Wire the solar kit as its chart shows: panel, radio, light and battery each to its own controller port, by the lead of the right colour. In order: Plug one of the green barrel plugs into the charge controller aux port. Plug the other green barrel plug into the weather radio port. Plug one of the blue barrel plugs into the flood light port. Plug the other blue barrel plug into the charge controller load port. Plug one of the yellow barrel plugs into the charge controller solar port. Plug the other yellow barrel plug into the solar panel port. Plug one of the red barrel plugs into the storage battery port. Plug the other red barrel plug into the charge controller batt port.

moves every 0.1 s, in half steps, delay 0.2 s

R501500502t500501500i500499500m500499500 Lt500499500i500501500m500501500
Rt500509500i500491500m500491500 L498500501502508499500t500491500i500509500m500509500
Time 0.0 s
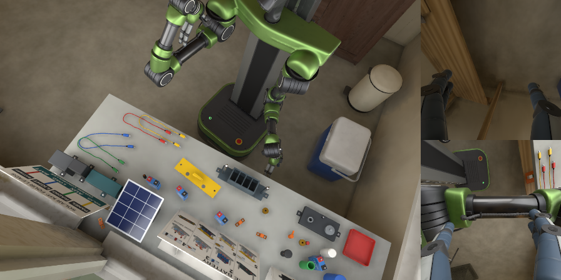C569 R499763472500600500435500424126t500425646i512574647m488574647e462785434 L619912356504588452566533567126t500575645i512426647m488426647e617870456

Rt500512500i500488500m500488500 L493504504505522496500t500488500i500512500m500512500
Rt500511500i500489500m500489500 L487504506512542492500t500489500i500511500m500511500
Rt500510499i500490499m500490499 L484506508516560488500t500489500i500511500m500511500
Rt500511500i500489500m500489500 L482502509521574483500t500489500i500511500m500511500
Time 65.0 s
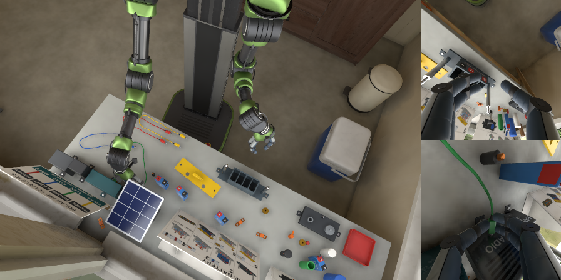C569 R441846315548575455574438475005t500490644i512512646m488513647e443779420 L578812357508597475598497517034t500526646i512475647m488475647e556789449

R502496504
hold
Ri500482492
Rt500515492i500486494m500485493
R499498498
R497498495t500515493i500487495m500485494
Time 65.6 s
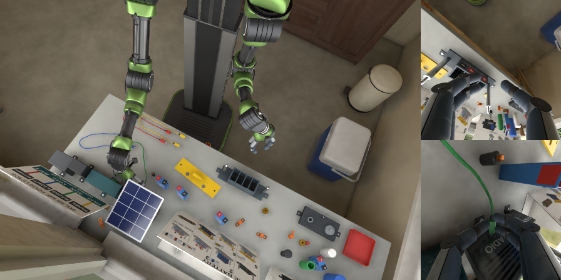C569 R441846316548575455574438475005t500490644i512512646m488513647e443779420 L578812357508597475598497517034t500526646i512475647m488475647e556789449

R496498491i500486494
R493496490t500518491i500484493m500483492
R494496492t500521489i500482492m500481491
R499498503t500522488i500481491m500480490
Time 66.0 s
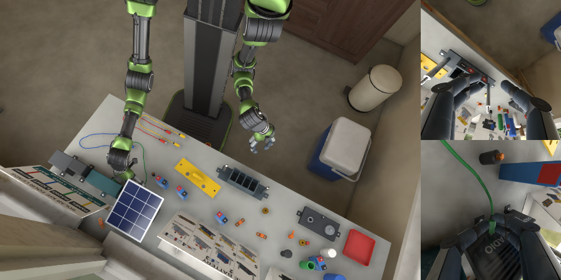C569 R441846315548575455574438475005t500490644i512512646m488513647e443779420 L578812357508596475598497517034t500526646i512475647m488475647e556789449

hold
hold
R500498500
hold
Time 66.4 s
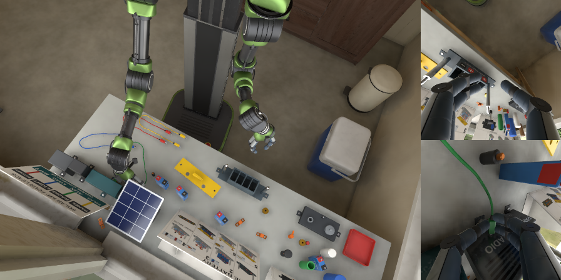C569 R441846315548575455574438475005t500490644i512512646m488512647e443779420 L578812357508597475598497517034t500526646i512475647m488475647e556789449

hold
R504496507
R507496514
R510496520t500519490i500483493m500482492
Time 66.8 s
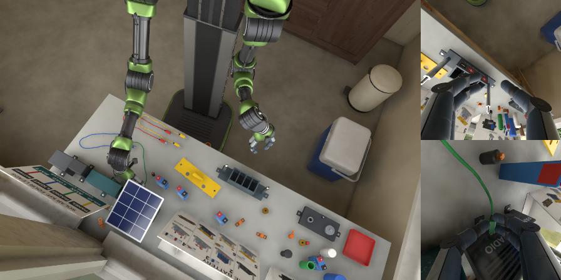C569 R441846315548575455574438475005t500490644i512512646m488512647e443779420 L578812357508596475598497517034t500526646i512475647m488475647e556789449

R511496522t500515493i500487495m500485494
R508498516
hold
R501500506
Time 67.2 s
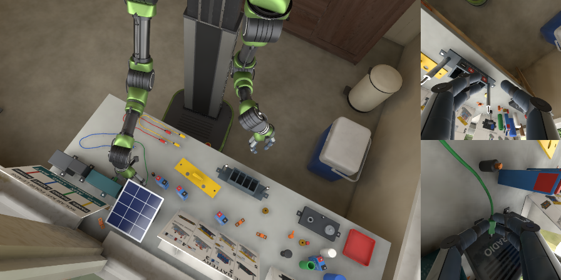C569 R443846318548575455574438475005t500490644i512512646m488513647e444781423 L578812357508596475598497517034t500526646i512475647m488475647e556789449

hold
hold
hold
hold
R498496501503496501500
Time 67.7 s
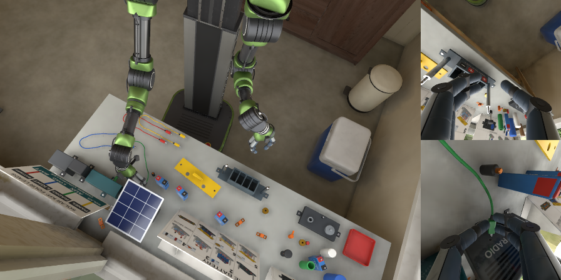C569 R443846319548575455574438475005t500490644i512512646m488513647e444781424 L578812357508596475598497517034t500526646i512475647m488475647e556789449

R495494498510488502500
R492492493513484503500
R489492492513482503500
R491494491510486502500
R491496491
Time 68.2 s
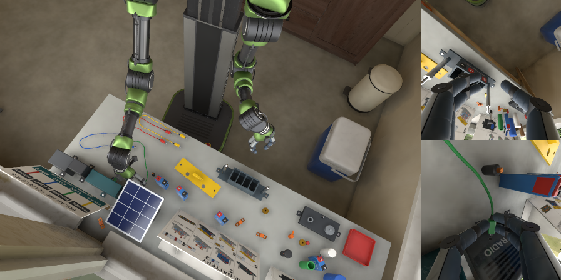C569 R442845318550578463577440477005t500490644i512512646m488513647e443779419 L578812357508596475598497517034t500526646i512475647m488475647e556789449

R494498492
R493498490
R495498494
hold
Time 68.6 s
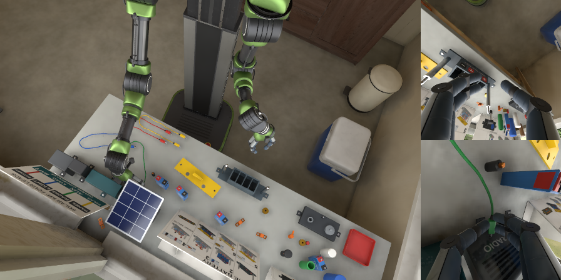C569 R441845316551579467578441478005t500490644i512512646m488513647e442776415 L578812357508596475598497517034t500526646i512475647m488475647e556789449

hold
Rt500516492i500485494m500484493
R497496499t500519491i500483493m500482492
Rt500521489i500482492m500480491
Rt500522488i500481491m500479490
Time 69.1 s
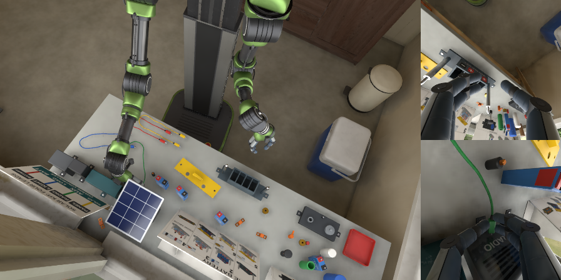C569 R440845316551579467578441478005t500490644i512512646m488513647e442775414 L578812357508597475598497517034t500526646i512475647m488475647e556789449

hold
R497496495
R494496492
R492496488
R491496487
R490496485
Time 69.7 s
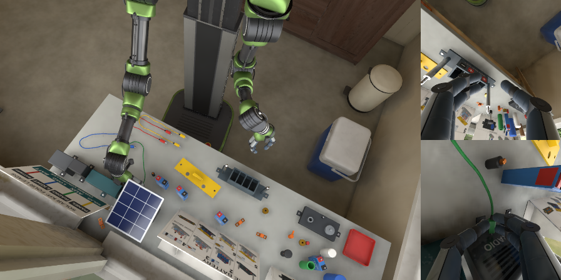C569 R440845315551579467578441478005t500490644i512512646m488512647e442775413 L578812357508596475598497517034t500526646i512475647m488475647e556789449

R489496483
hold
hold
hold
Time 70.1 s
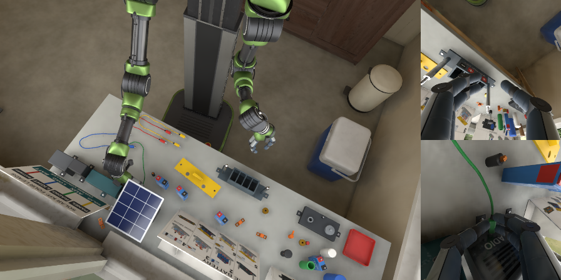C569 R440846315551579468578441478005t500490644i512512646m488513647e441774412 L578812357508596475598497517034t500526646i512475647m488475647e556789449

hold
R496496497
R498496501
R500496504
R504496507
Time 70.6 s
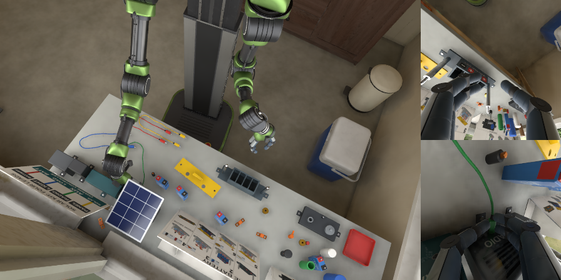C569 R439846314551579467578441478005t500490644i512512646m488513647e441773411 L578812357508596475598497517034t500526646i512475647m488475647e556789449

hold
Rt500519490i500483492m500481491
Rt500520489i500482492
Rt500521488i500481491m500480490
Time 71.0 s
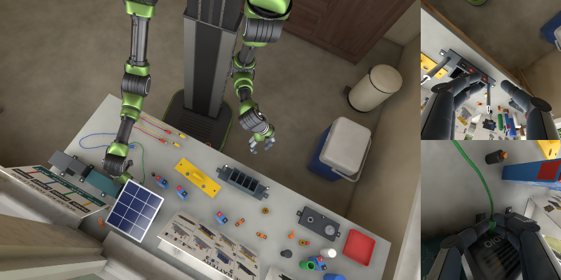C569 R439845314551579467578441478005t500490644i512512646m488512647e441774413 L578812357508597475598497517034t500526646i512475647m488475647e556789449

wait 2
R500496504t500519490i500483492m500482491
R499496503t500508496i500492497m500491496
Rt500495501i500503500m500502499
Rt500491502i500507501m500506500
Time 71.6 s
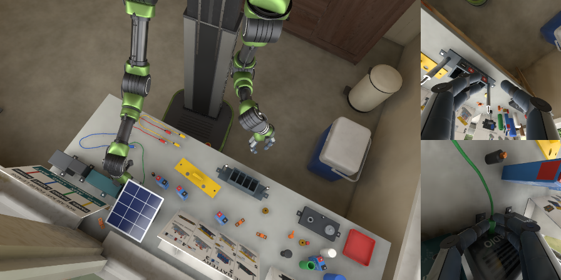C569 R440845314551579466578441478005t500490644i512512646m488512647e441774413 L578812357508597475598497517034t500526646i512475647m488475647e556789449

Rt500491502i500507501m500507500
Rt500493501i500506500
Rt500497500i500502500m500502500
Rt500500499
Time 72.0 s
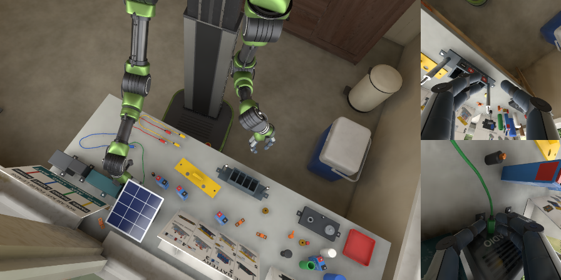C569 R439845314551579466578441478021t500480646i512518647m488519647e441774413 L578812357508596475598497517034t500526646i512475647m488475647e556789449

Rt500501500
R500496504
R495480522
R492464542501506502500
R496460555502532504500
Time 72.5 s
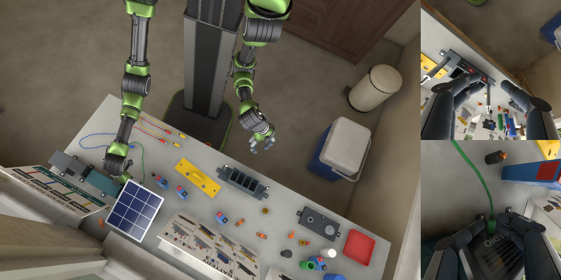C569 R439845314551579466578441478022t500480645i512519647m488519647e441775413 L578812357508597475598497517034t500526646i512475647m488475647e556789449

R504468558505560506500t500496500i500504500m500504500
R509480560506580508500t500493500i500506500m500506500
R508486558509590509500t500494500
R503492556511594508500
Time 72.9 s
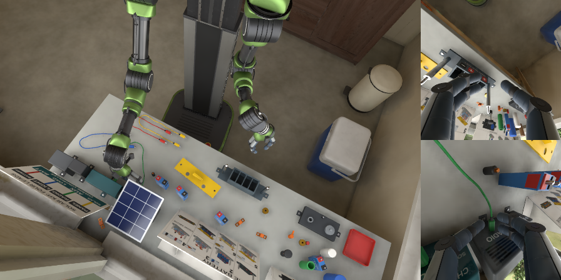C569 R439840321544581460575443467023t500480646i512519647m488520647e444780422 L578812357508597475598497517034t500526646i512475647m488475647e556789449

R498494555512596507500
R492496553513596505500
R490498552511596504500
R486500554504596500500
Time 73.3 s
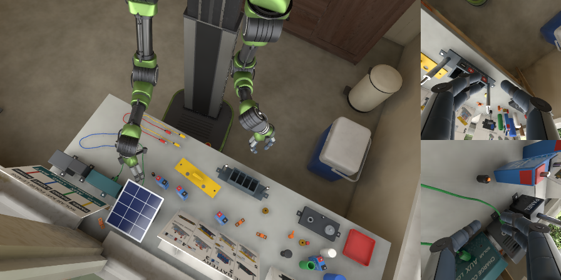C569 R439838331512585449545449427034t500474646i512525647m488525647e449785433 L578812357508597475598497517034t500526646i512475647m488475647e556789449

R484500554498596496500
R483500553492596493500
R483500551490594489500
R484500548493594486500
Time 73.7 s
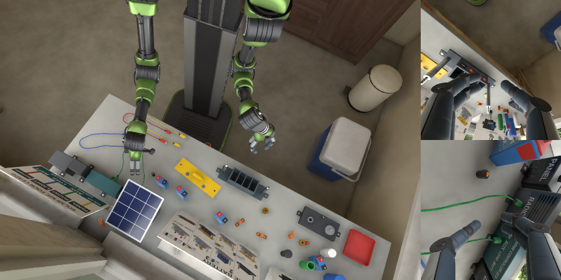C569 R436838339485586452500451413034t500474646i512525647m488525647e450787438 L578812357508597475598497517034t500526646i512475647m488475647e556789449

R482502549496594482500
R482500545500594478500
R480500545504594476500
R482498545507594474500
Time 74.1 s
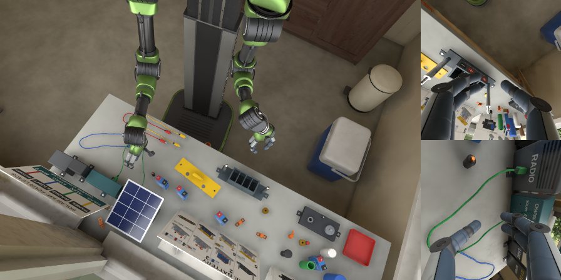C569 R433838346469586459458449425034t500474646i512525647m488525647e450788441 L578812357508596475598497517034t500526646i512475647m488475647e556789449

R480500545512594474500
R480500545518592473500
R478500546521590474500
R477500549522590476500
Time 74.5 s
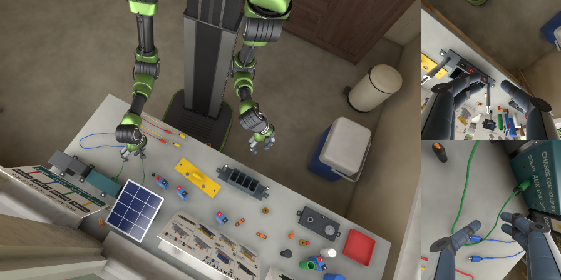C569 R429839355465592483416462462034t500474646i512525647m488525647e448788442 L578812357508597475598497517034t500526646i512475647m488475647e556789449

R477498549520592477500
R477498549512592479500
R477500549503594483500
R478500551496594487500
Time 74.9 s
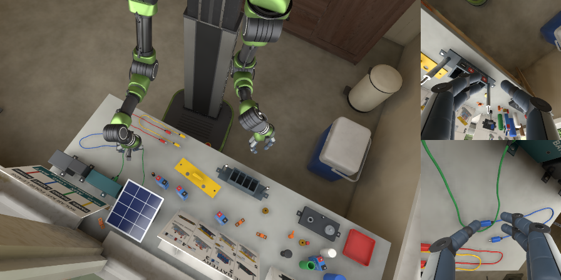C569 R426839363477597510403477506034t500474646i512525647m488525647e445788442 L578812357508597475598497517034t500526646i512475647m488475647e556789449

R477500553492596488500
R479500553490596489500
R479500553489596492500
R479502553488596495500
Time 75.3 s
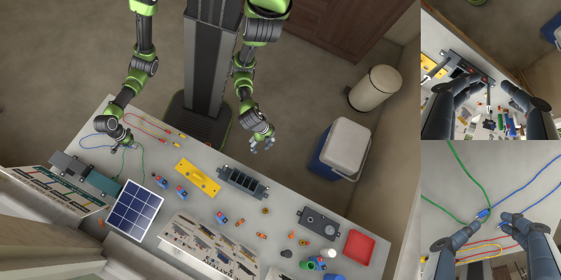C569 R422839371493598517418485555034t500474646i512525647m488525647e446790452 L578812357508596475598497517034t500526646i512475647m488475647e556789449

R479504553487594495500
R480508550486594498500
R483514546487590500500
R486522536487582502500
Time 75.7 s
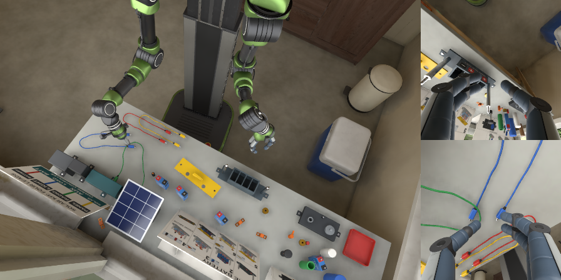C569 R419840378504599512453491588034t500474646i512525647m488525647e450791462 L578812357508596475598497517034t500526646i512475647m488475647e556789449

R491526527489572501500
R495530516492554502500
R498530510495536503500
R500524504
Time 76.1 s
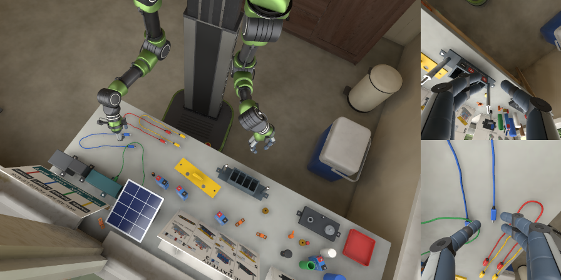C569 R417843384508600501503498600034t500474646i512525647m488525647e458791476 L578812357508596475598497517034t500526646i512475647m488475647e556789449

hold
R501504502
hold
hold
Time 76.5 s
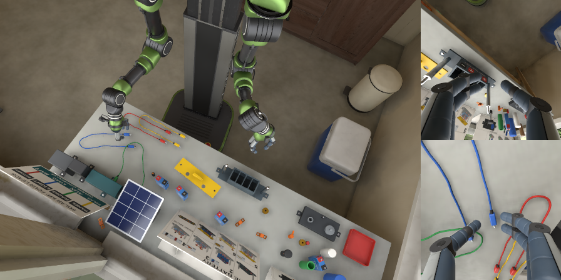C569 R416847385507600499515500599034t500474646i512525647m488525647e459790477 L578812357508596475598497517034t500526646i512475647m488475647e556789449

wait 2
R504514503500492500500t500501500i500499500m500499500
R504528505500484500500t500508498i500494499m500494499
R507536505499484498500t500504500i500497500m500496500
R505532506t500506499i500495499m500495499
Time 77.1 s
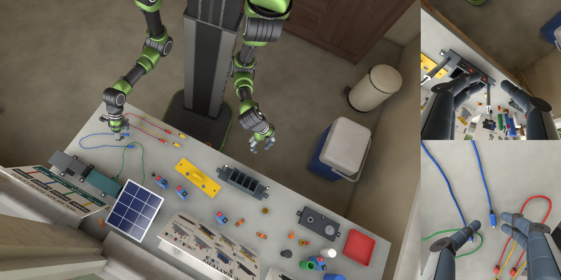C569 R417848385507600499513500599033t500474646i512524647m488525647e459790477 L578812357508596475598497517034t500526646i512475647m488475647e556789449

R504520505t500513495i500489496m500488496
R502510504500498500500t500502499i500498499m500497499
Rt500496501i500502501m500502501
R501500502t500493503i500501502m500501502
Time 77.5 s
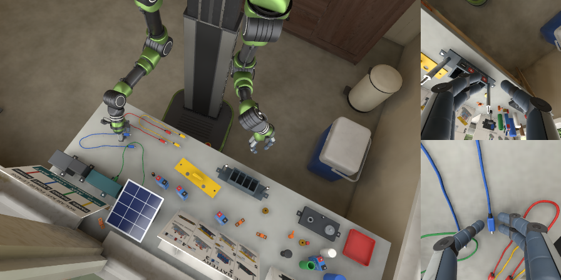C569 R418853386507600499507500600013t500485643i512516644m488515645e459790477 L578812357508596475598497517034t500526646i512475647m488475647e556789449

Rt500496502m500498501
Rt500498501i500498501
Ri500497501m500496501
Ri500496500m500496500
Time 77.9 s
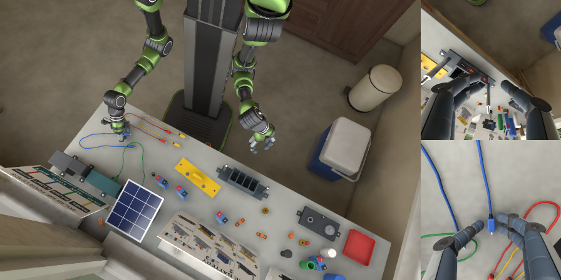C569 R418853386507600500506500600020t500479645i512517646m488516646e459790477 L578812357508596475598497517034t500526646i512475647m488475647e556789449

Ri500496500m500495500
Ri500495500m500494500
Rm500495500
Ri500496500m500495500
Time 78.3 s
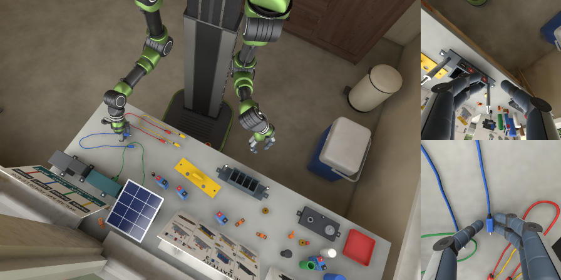C569 R418853386507600500506500600017t500478645i512514646m488512647e459790477 L578812357508596475598497517034t500526646i512475647m488475647e556789449

Ri500496500m500495500
Ri500496500
Ri500496500
Ri500496500m500499499
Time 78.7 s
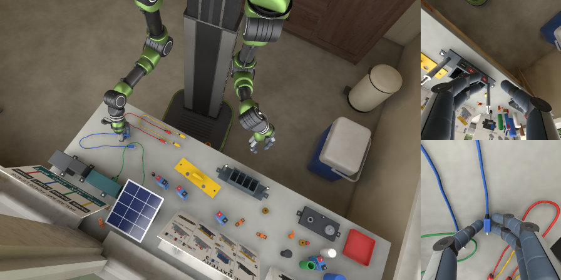C569 R418853386507600500506500600013t500478645i512510646m488506647e459790477 L578812357508596475598497517034t500526646i512475647m488475647e556789449

Ri500496500
Rt500504499i500498499m500496498
Rt500514495i500492496m500488495
Rt500523490i500486492m500482491
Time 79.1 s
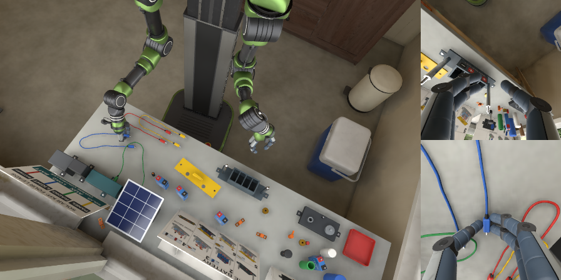C569 R418853386507600500506500600011t500478646i512507646m488505647e459790477 L578812357508596475598497517034t500526646i512475647m488475647e556789449

Rt500524488i500484491m500481490
Rt500523490i500484492
Rt500517494i500488495m500485493
Rt500514495i500489495m500486493
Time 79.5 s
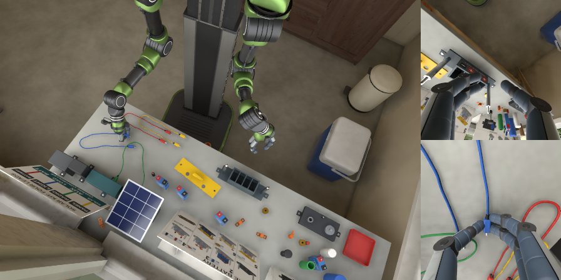C569 R418853386507600500506500600006t500482644i512506645m488504646e459790477 L578812357508596475598497517034t500526646i512475647m488475647e556789449

hold
hold
R505476506500490500500
R512456512500476500500
R527446527500454500500
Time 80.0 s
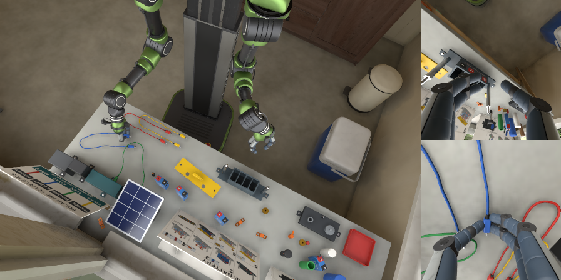C569 R418852386507600500505500600007t500481644i512506645m488504646e459790477 L578812357508596475598497517034t500526646i512475647m488475647e556789449

R543450541500432500500
R558462554500414500500t500516494i500488494m500485493
R566470561500406500500t500519492i500486493m500483491
R569478564499404498500t500521491i500484492m500481490
